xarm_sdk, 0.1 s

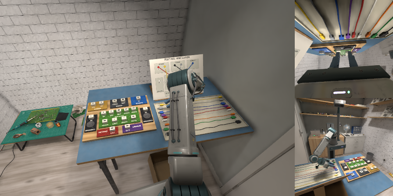R 590 -180 892, 5 80 -59, -100 6 0, 26. Base. Head -16 43. Camera 4 127 1549, 70 -20 -68, -28 -96 0
arm.set_servo_cartesian([590.1, -180.0, 891.7, -179.7, 53.7, -93.5])
arm.set_gripper_position(202)
base.move(0.0, 0.0, 0.0)
head.move(-16.1, 42.8)

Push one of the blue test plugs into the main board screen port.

arm.set_servo_cartesian([597.9, -174.7, 865.4, -180.4, 54.4, -96.0])
